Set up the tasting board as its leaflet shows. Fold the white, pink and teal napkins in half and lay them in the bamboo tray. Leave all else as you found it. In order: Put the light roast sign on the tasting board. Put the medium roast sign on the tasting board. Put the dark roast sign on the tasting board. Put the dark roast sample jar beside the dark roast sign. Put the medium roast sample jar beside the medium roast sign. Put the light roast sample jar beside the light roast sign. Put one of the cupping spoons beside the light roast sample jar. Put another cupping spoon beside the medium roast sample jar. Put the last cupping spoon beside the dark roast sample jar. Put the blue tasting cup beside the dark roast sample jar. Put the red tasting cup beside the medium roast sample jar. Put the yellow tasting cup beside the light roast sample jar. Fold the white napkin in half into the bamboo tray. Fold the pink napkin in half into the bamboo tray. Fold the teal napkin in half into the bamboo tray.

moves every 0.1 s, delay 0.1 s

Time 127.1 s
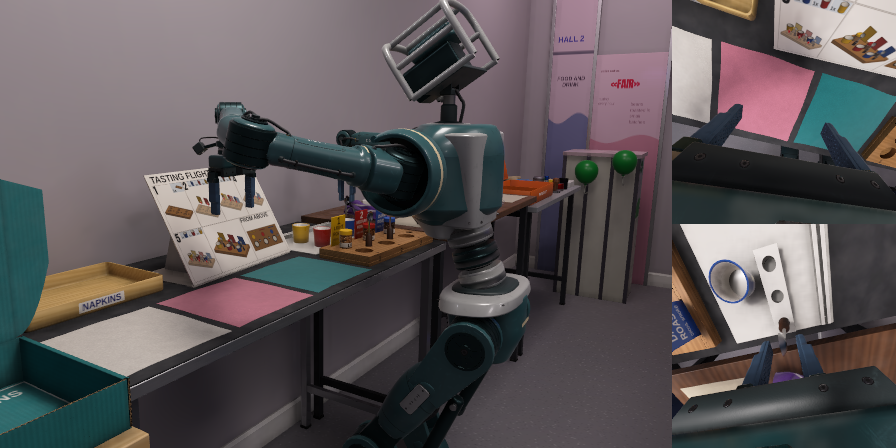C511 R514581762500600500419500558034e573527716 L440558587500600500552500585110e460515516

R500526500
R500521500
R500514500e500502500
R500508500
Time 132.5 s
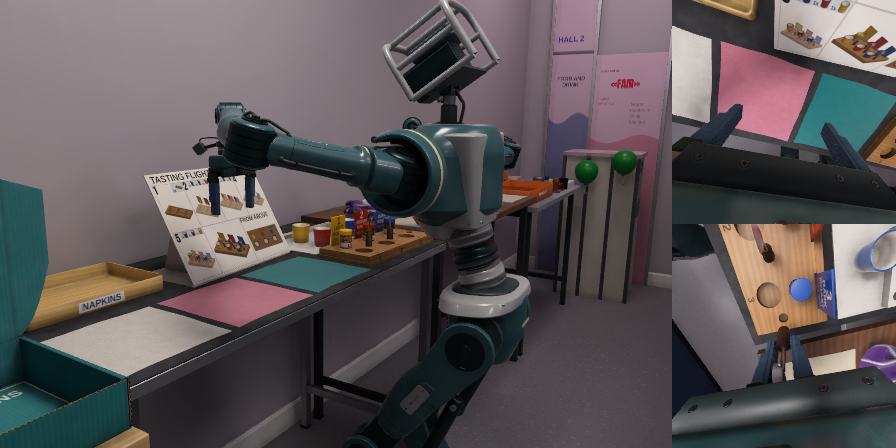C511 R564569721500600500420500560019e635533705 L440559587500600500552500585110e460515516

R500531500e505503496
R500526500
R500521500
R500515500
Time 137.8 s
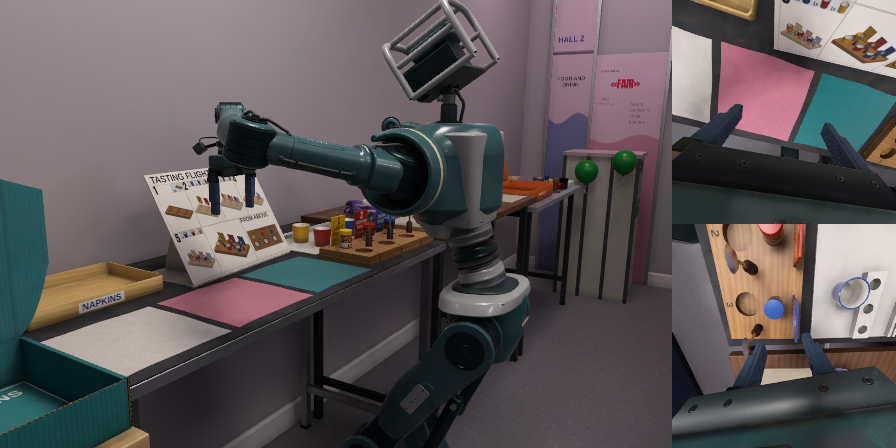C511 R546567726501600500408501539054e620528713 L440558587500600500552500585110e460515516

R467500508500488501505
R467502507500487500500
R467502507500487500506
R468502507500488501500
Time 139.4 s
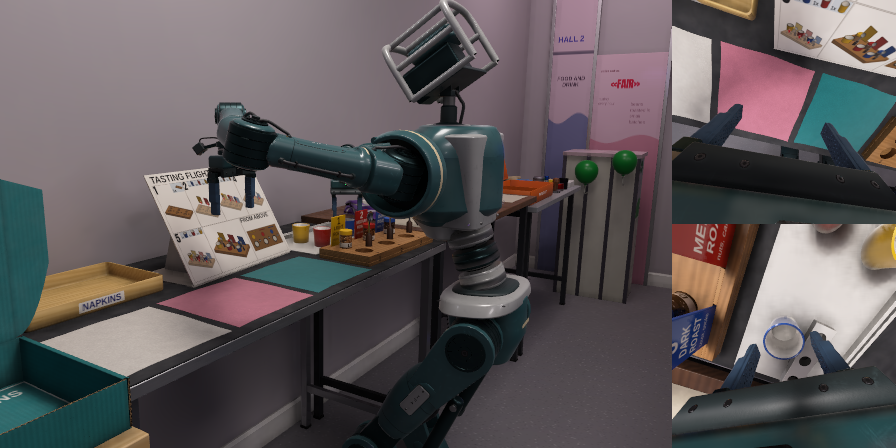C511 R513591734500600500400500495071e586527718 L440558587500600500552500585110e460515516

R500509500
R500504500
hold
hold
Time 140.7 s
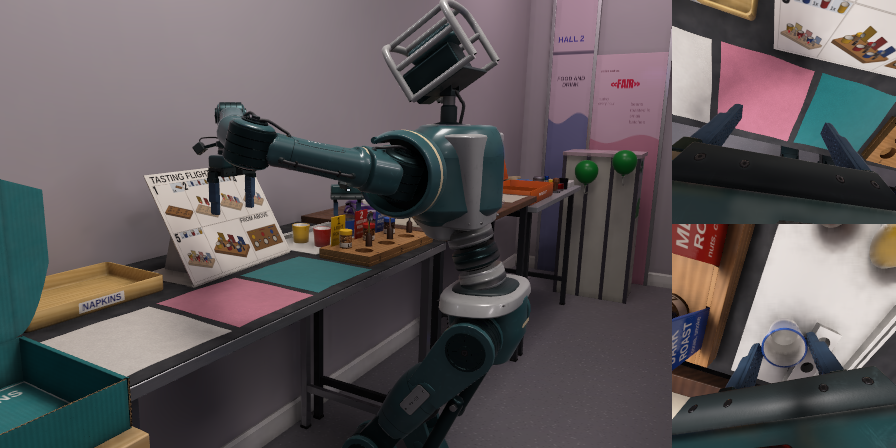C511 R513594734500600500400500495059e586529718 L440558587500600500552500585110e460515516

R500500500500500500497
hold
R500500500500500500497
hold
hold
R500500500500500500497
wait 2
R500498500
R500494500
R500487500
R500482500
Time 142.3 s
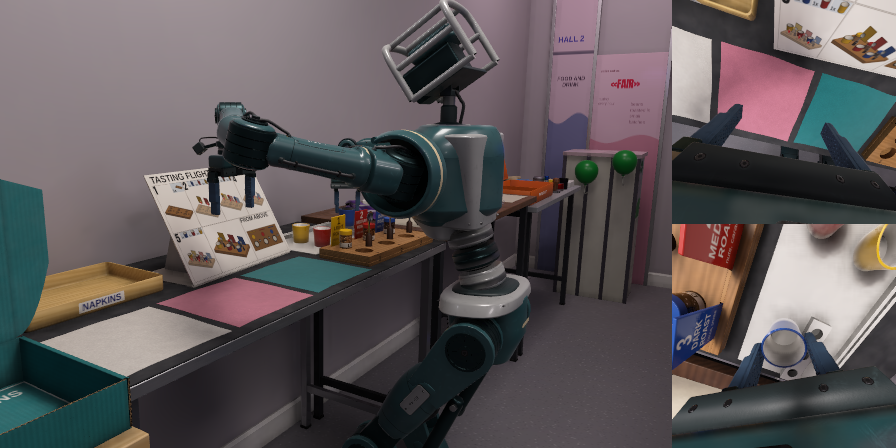C511 R513583734500600500400500495057e586525718 L440558587500600500552500585110e460515516

R500469500
R500469500
R501471499
R504473498
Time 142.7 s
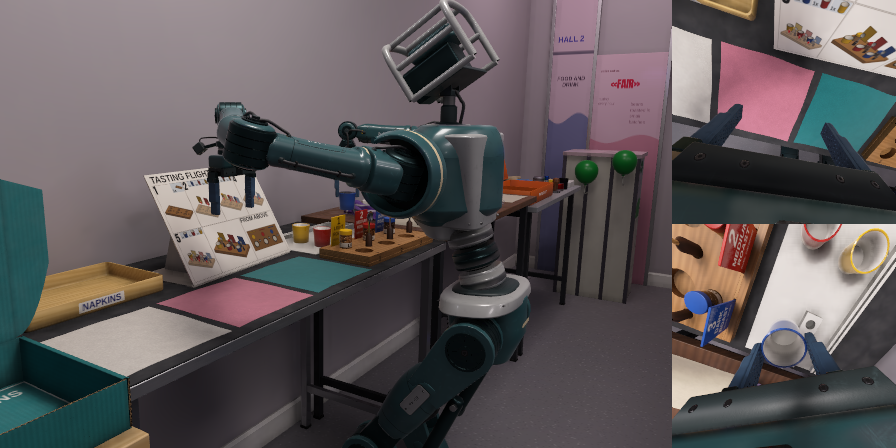C511 R513569734500600500400500495057e586521717 L440558587500600500552500585110e460515516

R511481494
R519489490
R524496487e524499501
R526499485
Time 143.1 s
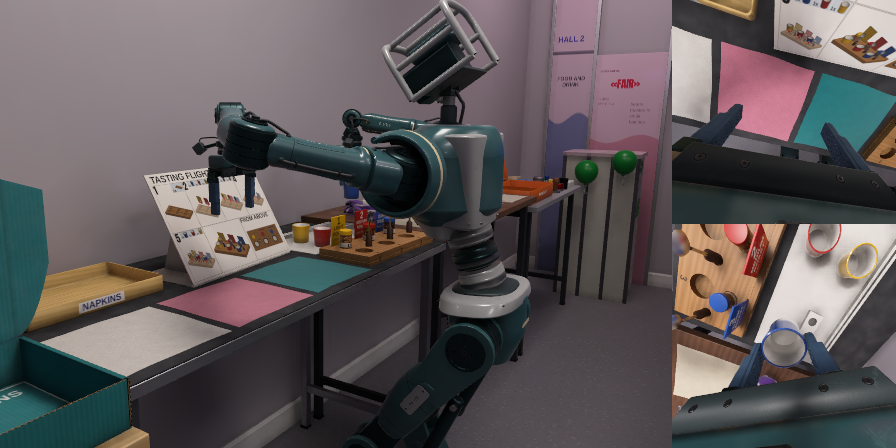C511 R518561732500600500400500496057e590519717 L440558587500600500552500585110e460515516

R527500484
R528500485
R527500485
R527500485
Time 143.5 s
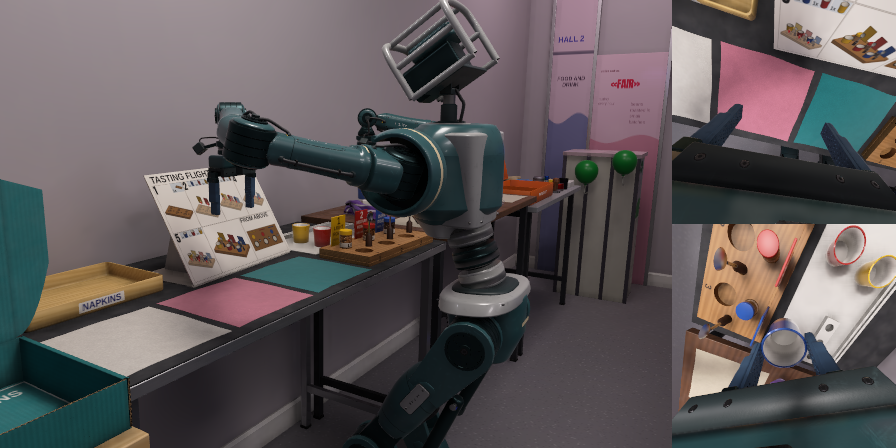C511 R529560725499600500400499496057e603521717 L440558587500600500552500585110e460515516

R527499485
R528499485
R528500485
R527500485
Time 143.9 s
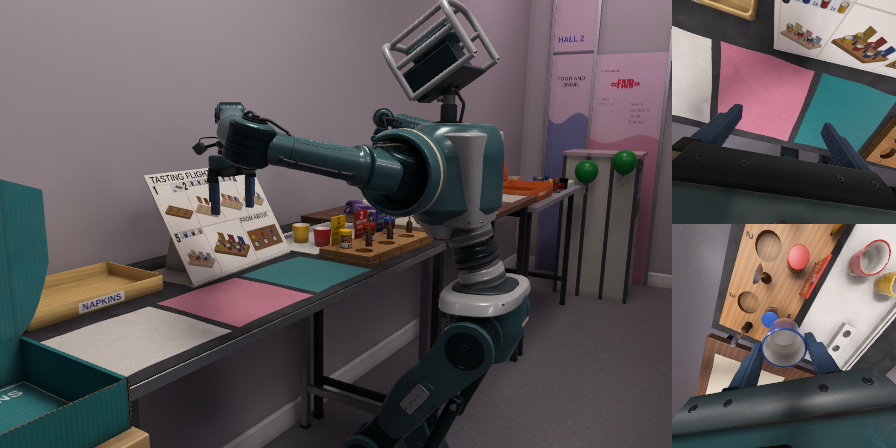C511 R541560718500600500400500496057e614524714 L440558587500600500552500585110e460515516

R527500484
R527500484
R525502486
R521507489
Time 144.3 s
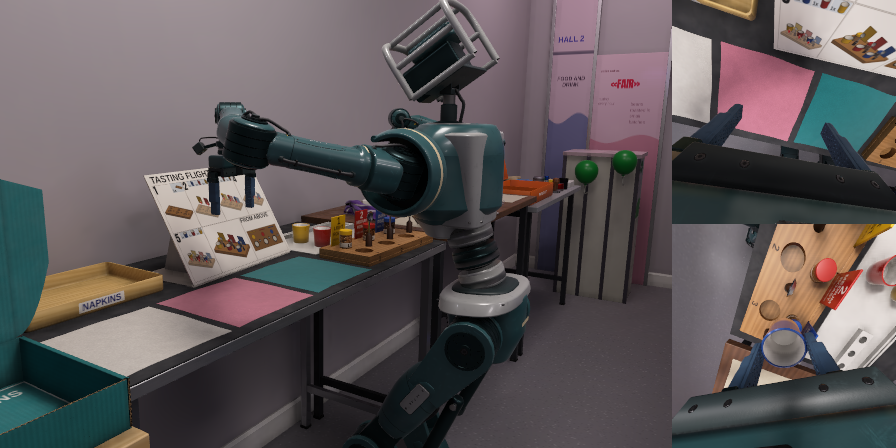C511 R553560711499600500400499496057e625528710 L440558587500600500552500585110e460515516

R514515492
R507523496
R503528499
R501530499
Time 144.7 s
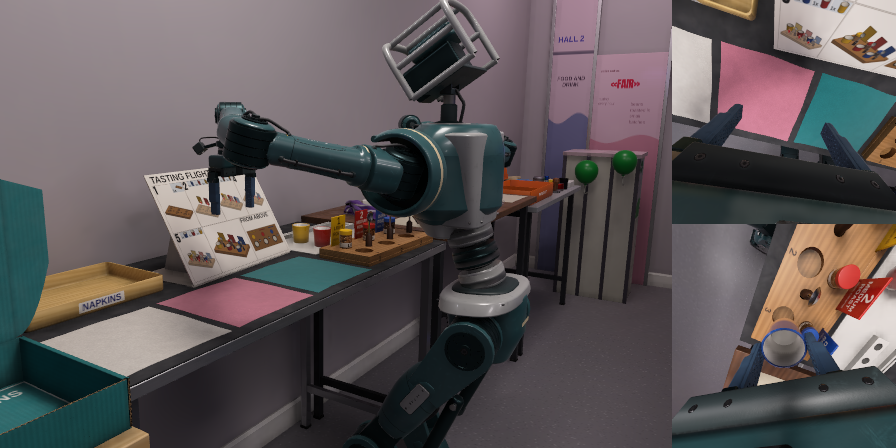C511 R560567707500600500400500496057e632532706 L440558587500600500552500585110e460515516

R500530499
R500529500
R500524500
R500519500
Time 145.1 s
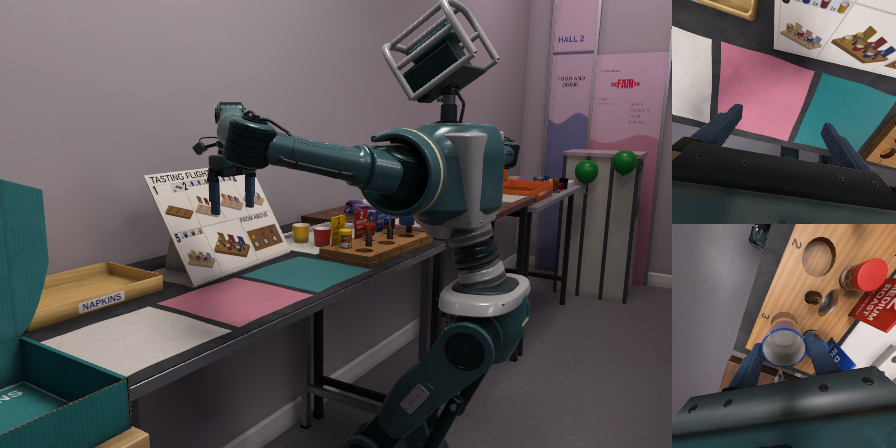C511 R560580707500600500400500496057e635533705 L440558587500600500552500585110e460515516

R500513500
R500508500
hold
hold
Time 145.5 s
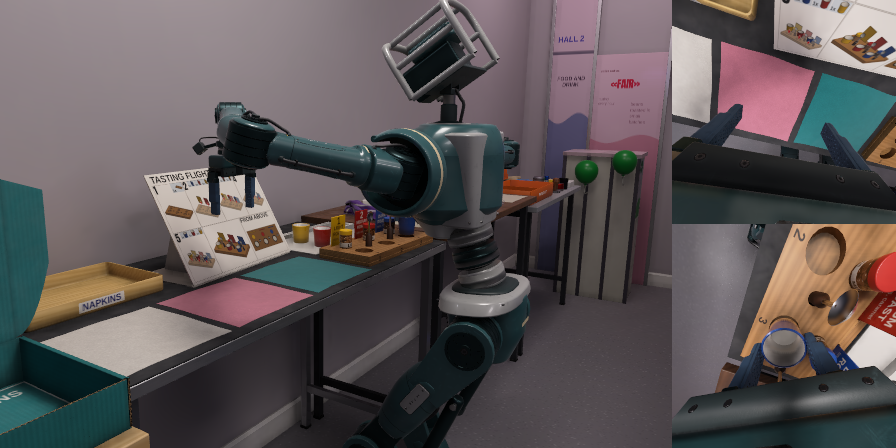C511 R560587707500600500400500496057e635533705 L440558587500600500552500585110e460515516

hold
R500500499
R500501499
R500502499
R500503499
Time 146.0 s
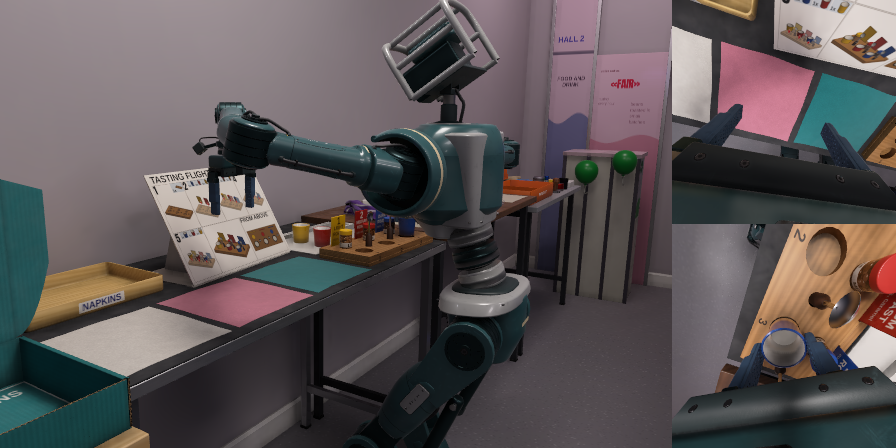C511 R560587707500600500400500496057e635533705 L440558587500600500552500585110e460515516

R500503500
R500504500
R500504500
R500503500
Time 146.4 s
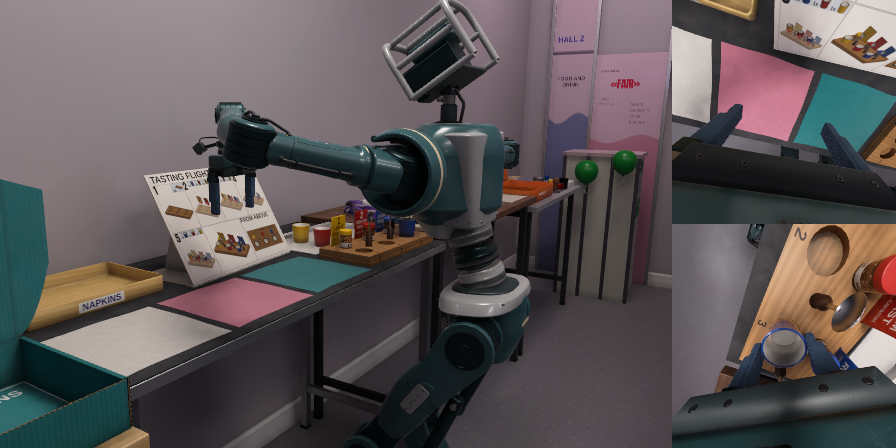C511 R560589707500600500400500496057e635533705 L440558587500600500552500585110e460515516

hold
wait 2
R500501500
R500502500
R500503500
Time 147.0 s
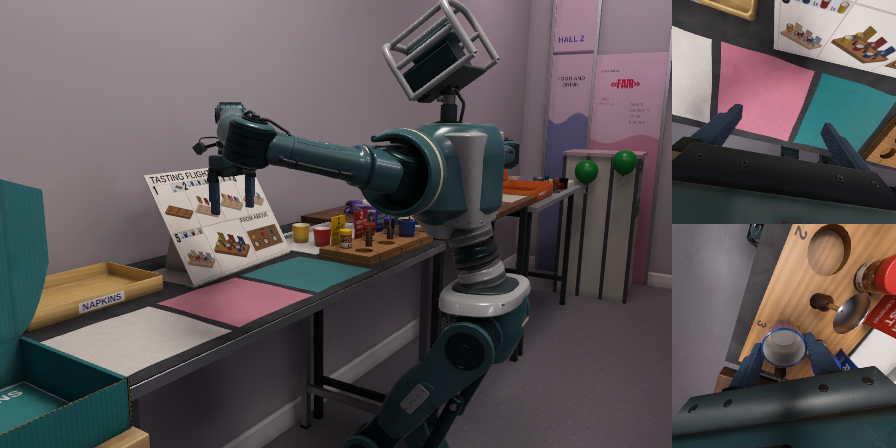C511 R560590707500600500400500495057e635533705 L440558587500600500552500585110e460515516

R500504500
R500505500
R500505500
R500504500
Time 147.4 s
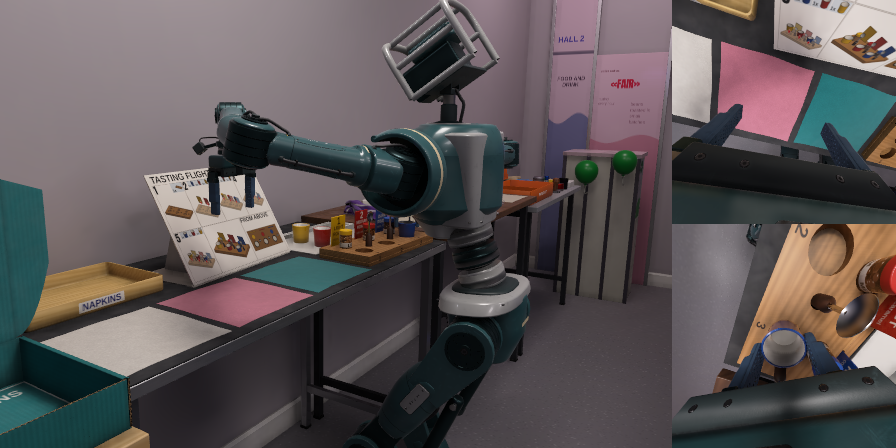C511 R560591707500600500400500495057e635533705 L440558587500600500552500585110e460515516

R500502500
R500501500
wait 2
R500501500500500500510
hold
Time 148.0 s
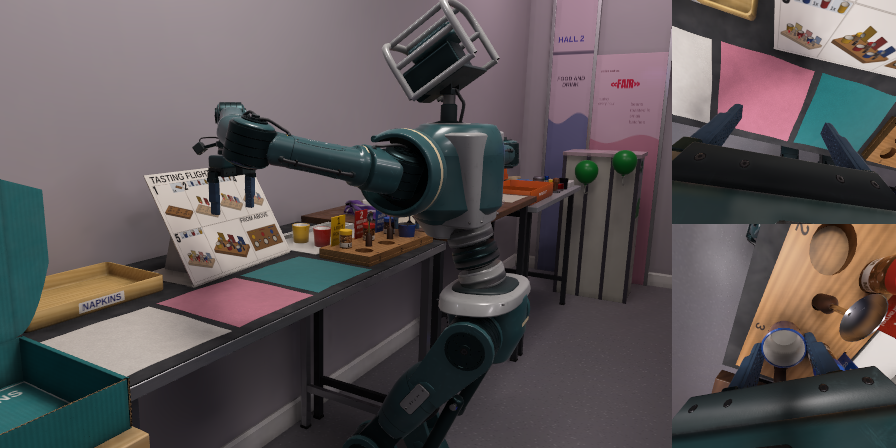C511 R560592707500600500400500495057e635533705 L440558587500600500552500585110e460515516

hold
hold
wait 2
R500497500
R500493500
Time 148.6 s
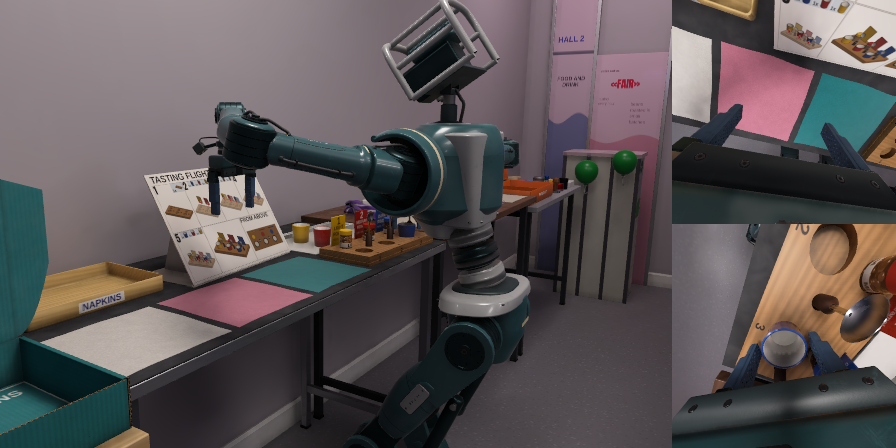C511 R560593707500600500400500495067e635533705 L440558587500600500552500585110e460515516

R500487500
R500482500
R500475500
R500470500
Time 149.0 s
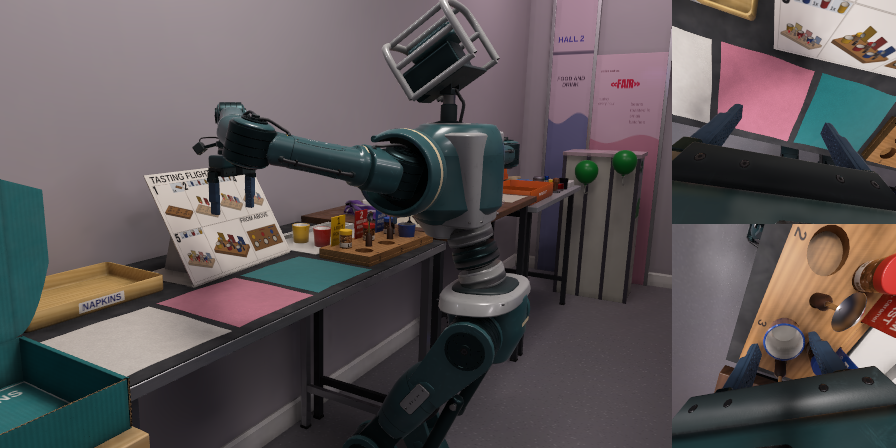C511 R560587707500600500400500495067e635533705 L440558587500600500552500585110e460515516

R500468500
R499468500
R497469500
R493473499
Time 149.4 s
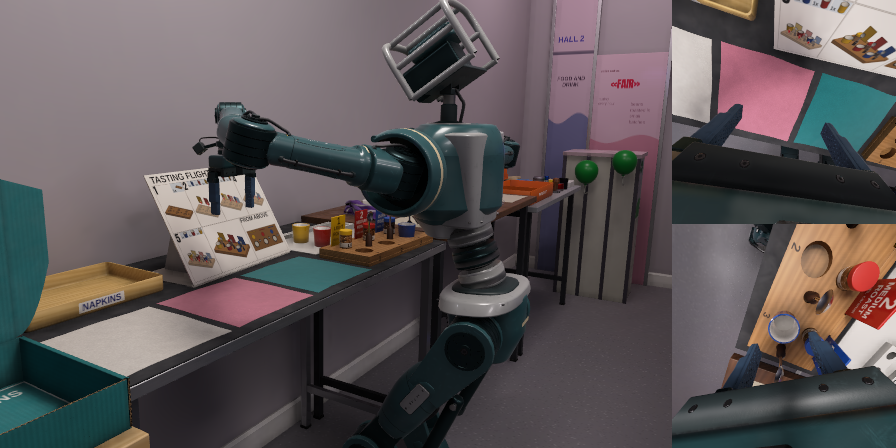C511 R560573707500600500400500496067e634532705 L440558587500600500552500585110e460515516

R485483498
R476492497500500499503
R470498496e470488513
R468501495e470486511
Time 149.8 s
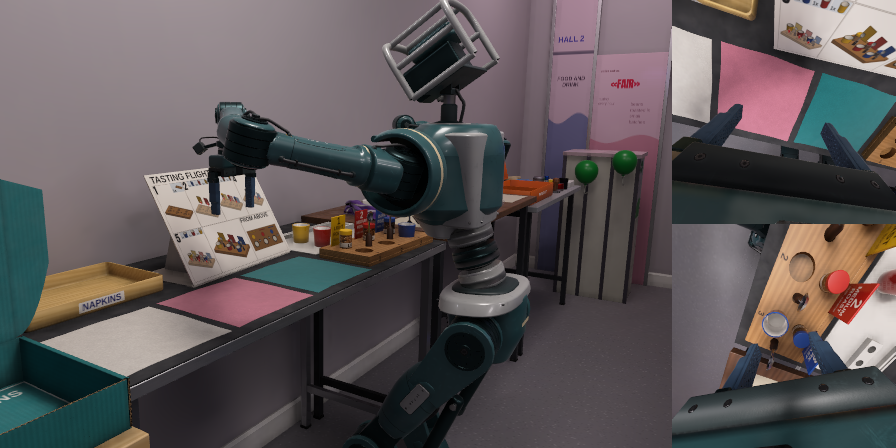C511 R553565706500600500400500496070e626529710 L440558587500600500552500585110e460515516

R467501495e470486510
R467501495
R467502495
R467502495500499501500
